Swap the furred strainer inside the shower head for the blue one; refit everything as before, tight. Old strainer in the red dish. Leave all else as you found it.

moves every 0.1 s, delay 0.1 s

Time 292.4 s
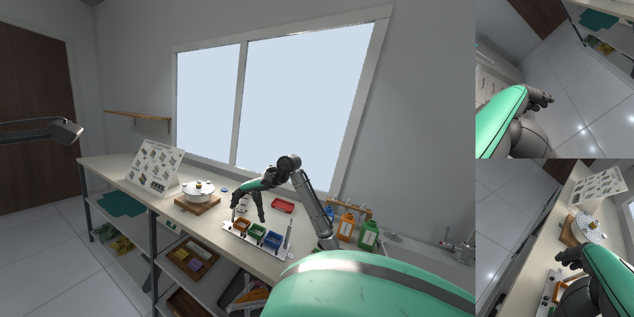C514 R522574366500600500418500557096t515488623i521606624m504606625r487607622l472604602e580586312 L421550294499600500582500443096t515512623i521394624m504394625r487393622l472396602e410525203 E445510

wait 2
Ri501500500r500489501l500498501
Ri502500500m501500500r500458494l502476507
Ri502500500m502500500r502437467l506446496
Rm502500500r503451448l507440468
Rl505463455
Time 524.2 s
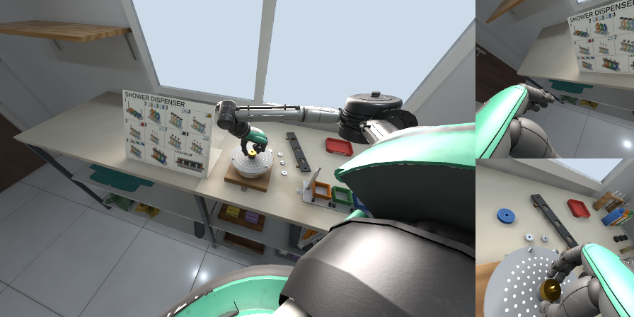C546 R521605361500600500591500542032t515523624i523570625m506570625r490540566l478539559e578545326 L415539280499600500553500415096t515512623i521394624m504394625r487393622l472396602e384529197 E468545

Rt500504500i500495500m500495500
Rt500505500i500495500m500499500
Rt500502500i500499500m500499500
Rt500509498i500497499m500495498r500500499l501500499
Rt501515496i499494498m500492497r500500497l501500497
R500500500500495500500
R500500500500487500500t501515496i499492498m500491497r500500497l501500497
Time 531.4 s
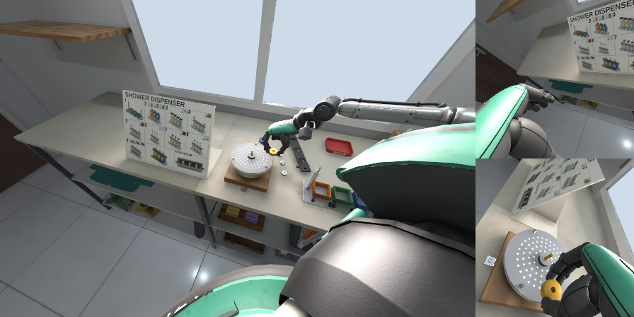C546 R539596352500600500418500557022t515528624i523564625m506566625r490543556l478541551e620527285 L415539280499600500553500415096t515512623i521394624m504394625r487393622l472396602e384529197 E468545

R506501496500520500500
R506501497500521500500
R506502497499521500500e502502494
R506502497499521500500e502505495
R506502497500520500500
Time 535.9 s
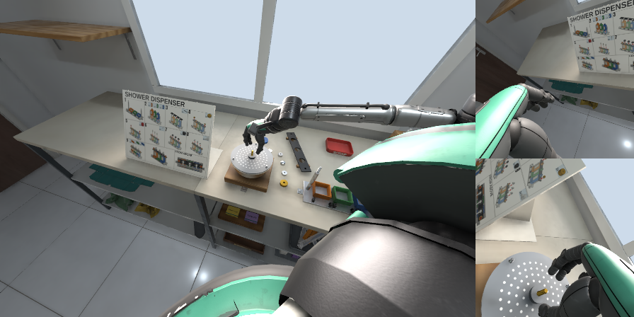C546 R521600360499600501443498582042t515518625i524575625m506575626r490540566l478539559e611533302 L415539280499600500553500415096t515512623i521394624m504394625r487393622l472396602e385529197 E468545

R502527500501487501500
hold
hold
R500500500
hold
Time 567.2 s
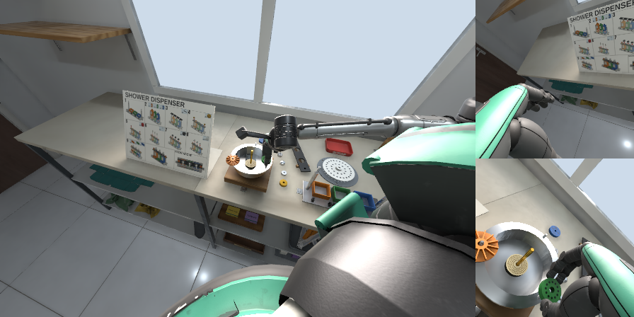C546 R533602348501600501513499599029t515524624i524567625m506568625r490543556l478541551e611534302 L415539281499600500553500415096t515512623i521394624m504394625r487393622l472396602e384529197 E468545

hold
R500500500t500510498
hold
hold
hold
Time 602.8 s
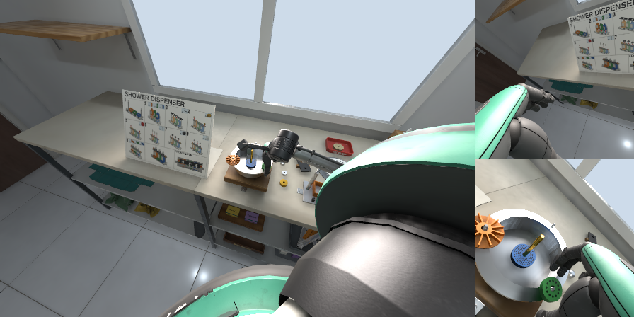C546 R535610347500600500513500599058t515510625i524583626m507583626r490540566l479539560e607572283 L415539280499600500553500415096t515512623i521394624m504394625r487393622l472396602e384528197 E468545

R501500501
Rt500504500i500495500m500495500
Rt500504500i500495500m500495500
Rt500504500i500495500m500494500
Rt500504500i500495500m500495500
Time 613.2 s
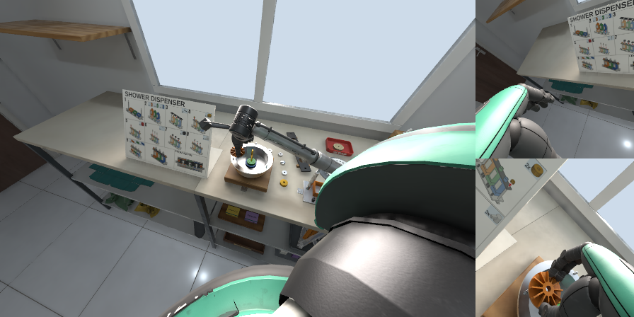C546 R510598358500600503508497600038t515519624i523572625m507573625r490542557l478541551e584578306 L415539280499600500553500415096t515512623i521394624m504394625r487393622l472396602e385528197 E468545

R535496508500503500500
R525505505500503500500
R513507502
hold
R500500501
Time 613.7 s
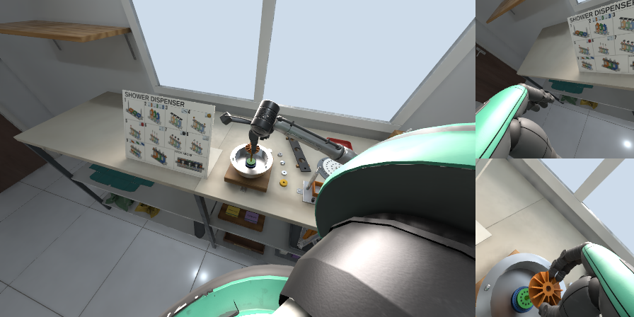C546 R523598361500600503513497599038t515519624i523572625m507573625r490543556l478541551e596571302 L415539280499600500553500415096t515512623i521394624m504394625r487393622l472396602e384528197 E468545

hold
hold
R500505500
R500509500
R500511500
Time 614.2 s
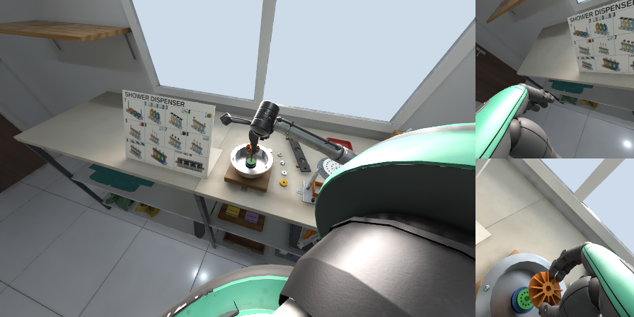C546 R523599361500600503513497599038t515519624i523572625m507573625r490543556l478541551e596571302 L415539280499600500553500415096t515512623i521394624m504394625r487393622l472396602e384528197 E468545

R500508500
R500505500
hold
hold
hold
R500511500
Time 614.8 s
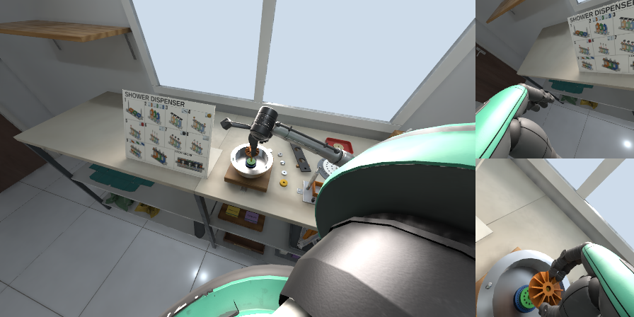C546 R523602361500600503513497599038t515519624i523572625m507573625r490543556l478541551e596572301 L415539280499600500553500415096t515512623i521394624m504394625r487393622l472396602e384528197 E468545

R500523499
R501531499
R500530499
R500523500
R500514500
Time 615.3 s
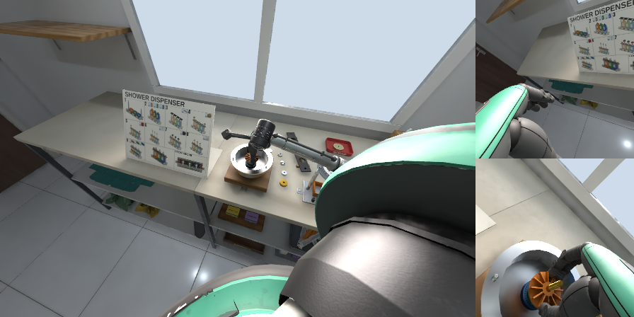C546 R523612361500600503513497599038t515519624i523572625m507573625r490543556l478541551e597574298 L415539280499600500553500415096t515512623i521394624m504394625r487393622l472396602e384528197 E468545

R500506500
R500502499
Rt501512498i500495499m499492498
Rt501513498i500494499m499491498
Rt501515497i500493499
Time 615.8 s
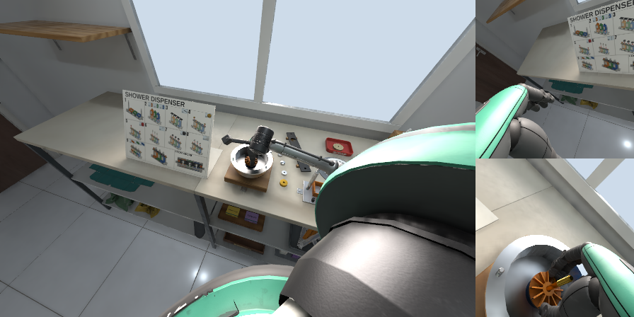C546 R523616361500600503513497599038t515520624i523571625m506573626r490543556l478541551e597575297 L415539280499600500553500415096t515512623i521394624m504394625r487393622l472396602e384528197 E468545

Rt501512498i500495499m500493498r500500501l500500501
R500501500t501503499i500503500m500500499r500500503l501499503
Rt500493500i500511500m500509499r500498508l501498507
Rt500489500i500513500m499512499r500499506l500499504
Rt500488500i500512500m499511500r500499503
Rt500491500i500505500m500505500r500500502l500500502
Rt500498500i500501500l500500502
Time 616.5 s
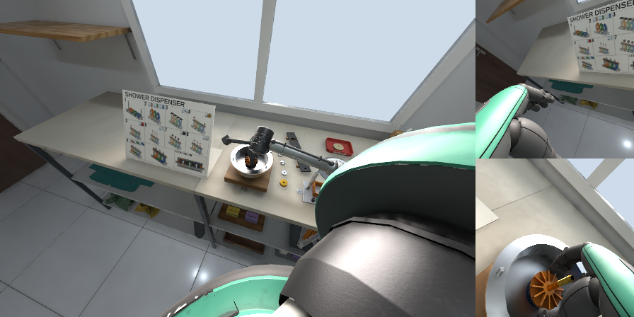C546 R523616361500600503513497599059t515510624i524584625m506584625r490541563l478540556e596575297 L415539280499600500553500415096t515512623i521394624m504394625r487393622l472396602e384528197 E468545

Rm500499500r500500502
Ri500499500l500500501
R500498500r500499501
R500493500
R500483500
R500476500l501499501
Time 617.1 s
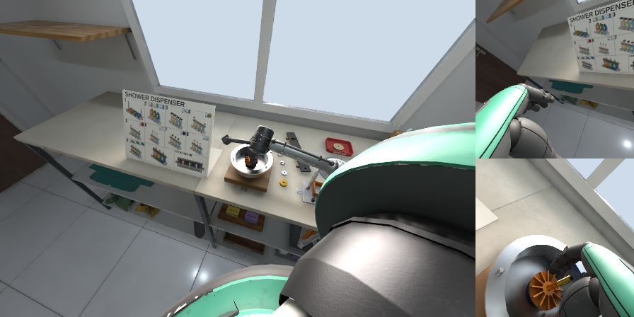C546 R523615361500600503513497599062t515508624i523585625m506585625r490540566l478540559e597575297 L415539280499600500553500415096t515512623i521394624m504394625r487393622l472396602e384528197 E468545

R500473500e500492509
R500472500
R500473500
R509473501499501500500
R526475501499504500500
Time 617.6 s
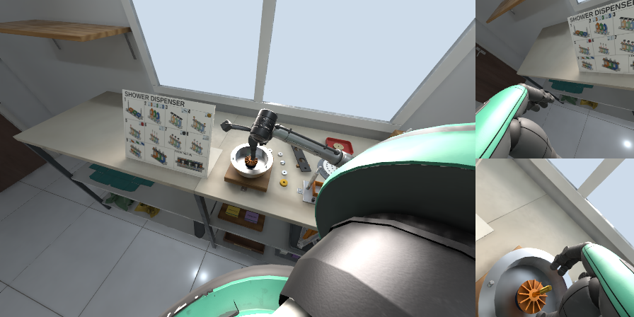C546 R523602361500600503513497599062t515508624i523585625m506585625r490540566l479539560e597572300 L415539280499600500553500415096t515512623i521394624m504394625r487393622l472396602e384528197 E468545

R543482501500505500500
R552494500500505500500e532484470
R555504500500505500500e525499460
R556511501500505500500
R556513502500505499500
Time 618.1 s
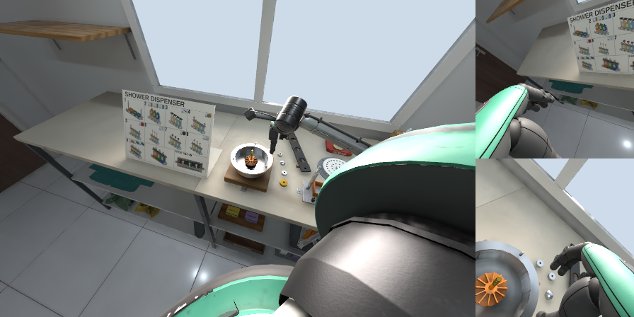C546 R543596361500600502520498598062t515508624i523585625m506585625r490540566l479539560e608566290 L415539280499600500553500415096t515512623i521394624m504394625r487393622l472396602e384528197 E468545

R557514502500505499500
R557514502500506499500
R557515501500506499500
R556514501500505499500e502504468
R556514501500505499500e502501472
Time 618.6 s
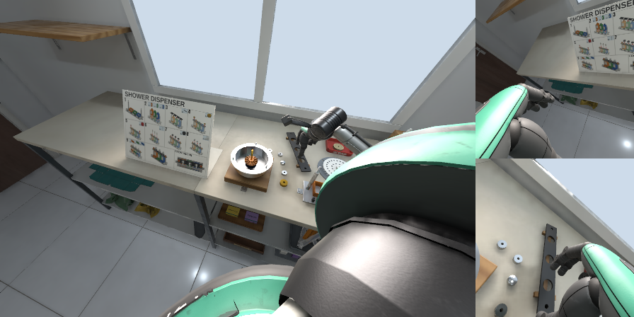C546 R571603362500600502529498596062t515508624i523585625m506585625r490540566l479539560e612572268 L415539280499600500553500415096t515512623i521394624m504394625r487393622l472396602e384528197 E468545

R556514501500505500500e501501476
R556514501500506500500e500502480
R556514501500506499500e500501484
R556514501501505499500e500499488
R553517501501505500500
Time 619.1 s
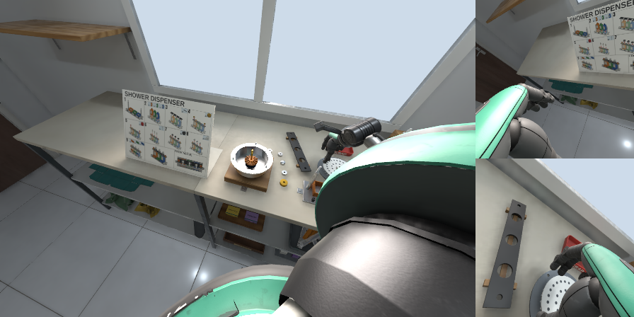C546 R600610362501600502537498593062t515508624i523585625m506585625r490540566l479539560e612573257 L415539280499600500553500415096t515512623i521394624m504394625r487393622l472396602e384528197 E468545

R547521501500505500500
R534518501500504499500
R517510501
hold
hold
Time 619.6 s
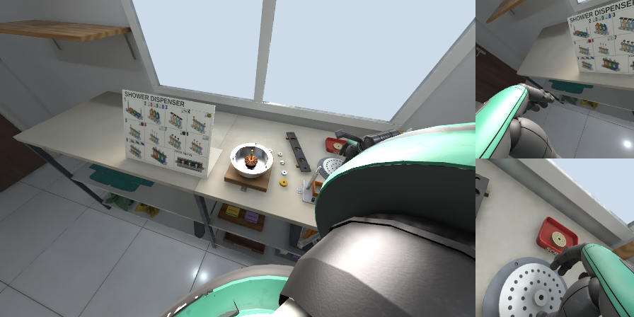C546 R620618363501600502544498590062t515508624i523585625m506585625r490540566l479539560e612573255 L415539280499600500553500415096t515512623i521394624m504394625r487393622l472396602e384528197 E468545

hold
hold
hold
R500502499t500506500i500494500m500495500
R501504498t500512500i500488500m500489500
R501505498t500504500i500498500m500499500
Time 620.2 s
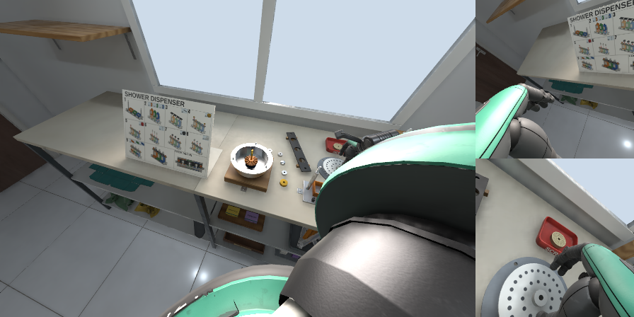C546 R620618363501600502544497590059t515510624i523583625m506584625r490540566l479539560e612573255 L415539280499600500553500415096t515512623i521394624m504394625r487393622l472396602e384528197 E468545

R501505498t501508500i500497500m500497500r500501498l500501498
R501505498t500502500i500496500m500496500r500501500l500501500
R502505498t500503500i500495500m500495500r500500501l500500501
R501508499i500499500m501500500
R500512499t500507499i500498499m500498499r500500499l500500499
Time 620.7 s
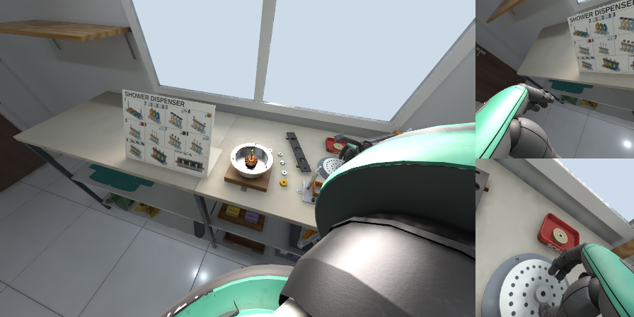C546 R621621362501600502544498590041t515519624i524574625m506575625r490540566l479540559e611574254 L415539280499600500553500415096t515512623i521394624m504394625r487393622l472396602e384528197 E468545

R500516500t500501500i500499500m500498500r499500500l501500500
R500517500t500502500i500498500l501500500
R500511500t500498501i500500501r500500501l500500501
hold
R500500500t500498500
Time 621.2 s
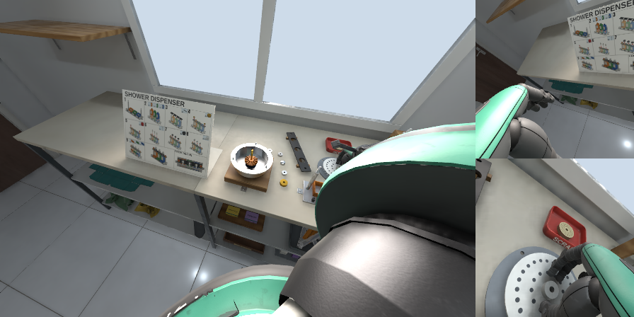C546 R621628362501600502544498590036t515522624i523572625m506573625r490540566l479539560e610576254 L415539280499600500553500415096t515512623i521394624m504394625r487393622l472396602e384528197 E468545

hold
hold
R500501500
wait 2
R501501500t500502500i500496499m500498500
Rt500504500i500494499m500495500
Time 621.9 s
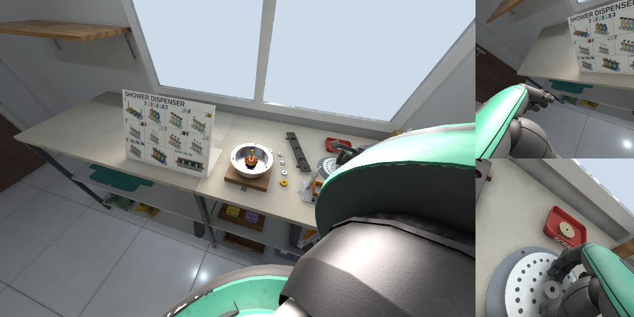C546 R621628362501600502544497590038t515520624i524573626m506573625r490540566l479539560e610576254 L415539280499600500553500415096t515512623i521394624m504394625r487393622l472396602e384528197 E468545

Ri500495500
Rt500505500i500496500m500495500
Ri500496500m500496500
Rt500504500i500496500m500496500
Rt500505500i500496500m500495500
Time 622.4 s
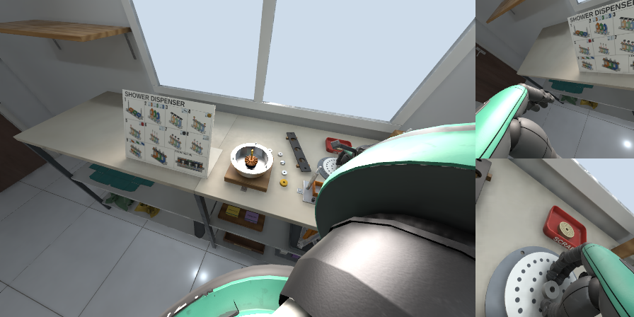C546 R621628362501600502544498590026t515525624i524565625m506566625r490540566l479539560e610576254 L415539280499600500553500415096t515512623i521394624m504394625r487393622l472396602e384528197 E468545

Rt500505500i500496500m500501500
Rt500505500i500495500m500501500
Rt500505500i500501500
Rt500503499i500498499m500498499
Rt501508498i499496499m500495499r500500498l500500498
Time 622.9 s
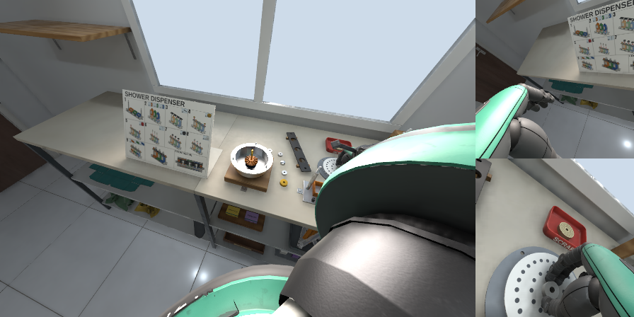C546 R621628362501600502544498590021t515529625i524563626m506566625r490540566l479539560e610576254 L415539280499600500553500415096t515512623i521394624m504394625r487393622l472396602e384528197 E468545

Rt501513496i499492498m500493498r500500497l501500497
R501498500t501514496m500493498r500500497
R500492500t501514496i499492498m500493498r500500497l501501497
R493481503500497500500r500500497e506492501
R481470507500491500500t501509497i499495498m500495498r500500497l500500498e509487504
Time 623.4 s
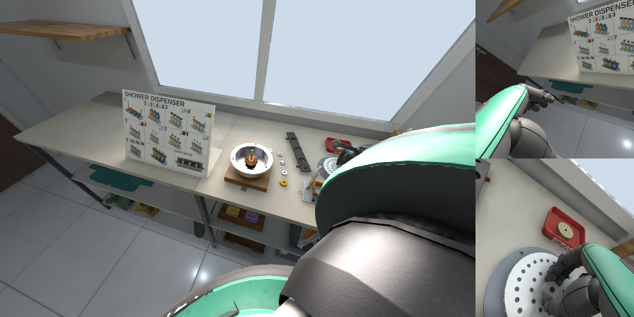C546 R621626362501600502544498590018t515530624i524561625m507564625r490540562l479540556e610576253 L415539280499600500553500415096t515512623i521394624m504394625r487393622l472396602e384528197 E468545

R467467511500485500500r500500497l500500498
R456471514500483500500l500500498
R450476516500483501500t501510498r500501497l500501498
R449477517500483501500
R449478516500482500500t501511498l500501498
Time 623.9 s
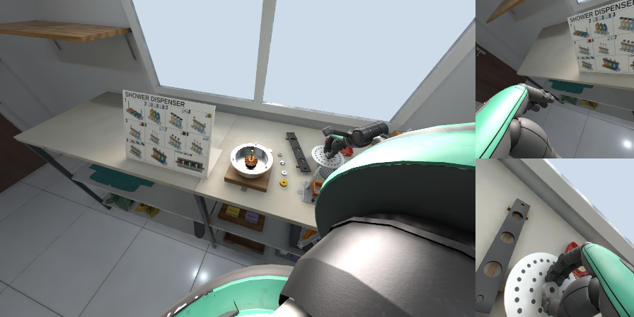C546 R601612368501600502519498598018t515529624i524561625m507564625r490541558l479541553e613571259 L415539280499600500553500415096t515512623i521394624m504394625r487393622l472396602e384528197 E468545

R449478514500483500500r500501498e505487527
R448478509500483501500
R447479502500483501500t501512497i499495499r499501499
R446480495500483500500t501511497r499502499
R447482490500483500500t501510497
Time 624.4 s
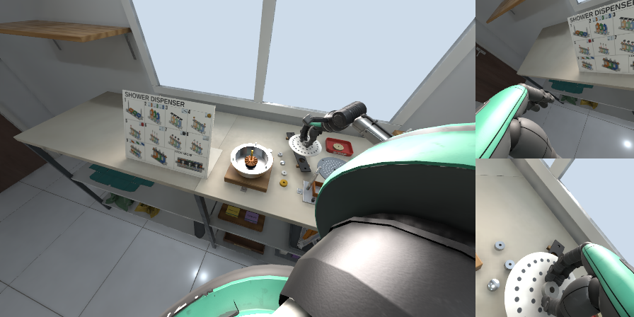C546 R575602373500600502489498599018t515530624i524561625m507564625r490542556l478541551e615566271 L415539280499600500553500415096t515512623i521394624m504394625r487393622l472396602e384528197 E468545

R447483488500483501500e502488517
R446484487500483501500t501511497i498494498
R446487487500483500500t501513496i498493498m499494498
R445490487500483501500t501514496m499493498
R444495487500483501500
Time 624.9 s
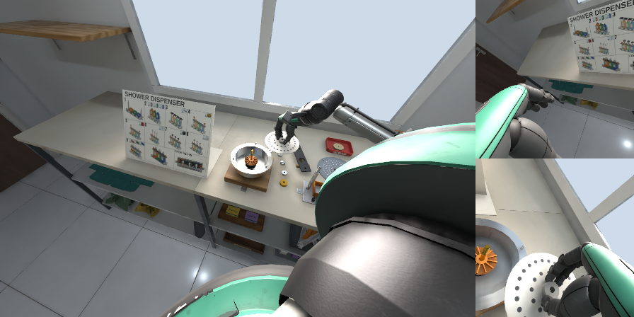C546 R548594367500600502460498592018t515530624i524561625m506564625r490543556l478542551e616560281 L415539280499600500553500415096t515512623i521394624m504394625r487393622l472396602e384528197 E468545

R444498487500483501500e495469534
R450505489500483500500i499492497
R459513491499483501500
R474514494500486501500
R488508497
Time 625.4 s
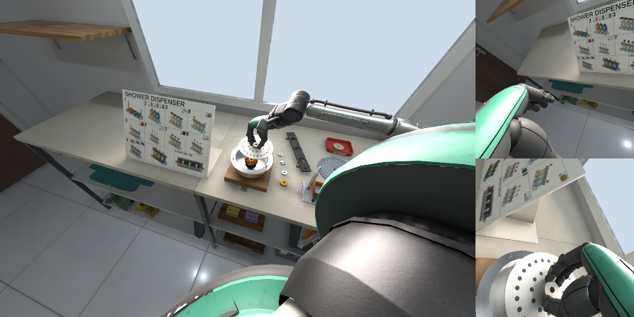C546 R523596361499600501435499576017t515530624i524561625m506564625r490543556l478542551e613544297 L415539280499600500553500415096t515512623i521394624m504394625r487393622l472396602e384528197 E468545

hold
hold
hold
R501501501
R501503502
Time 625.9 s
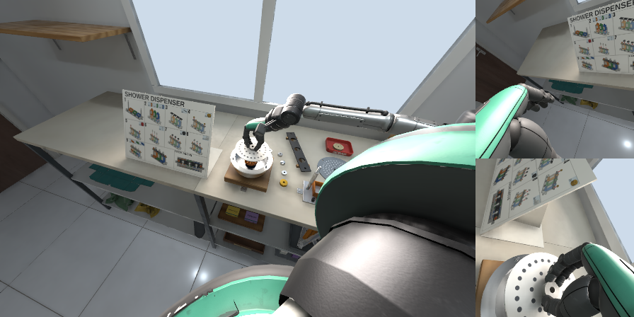C546 R521598361498600502432497573017t515530624i524560625m506564625r490543556l478542551e612540300 L415539280499600500553500415096t515512623i521394624m504394625r487393622l472396602e384528197 E468545

R501505501
R501506500
R500506500
R500506500
hold
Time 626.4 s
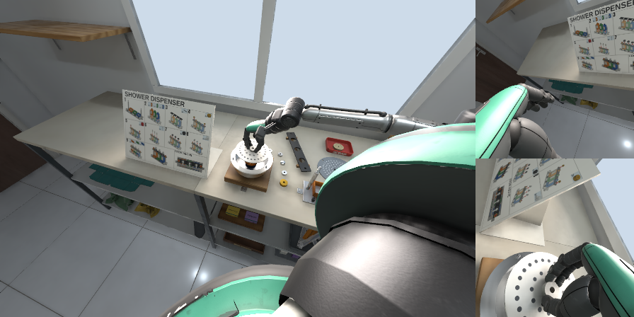C546 R522600361498600502432497573017t515530624i524560625m506564625r490543556l478542551e612540300 L415539280499600500553500415096t515512623i521394624m504394625r487393622l472396602e384528197 E468545

hold
hold
R500509500
R500519500t500514496i499493498
R500525500
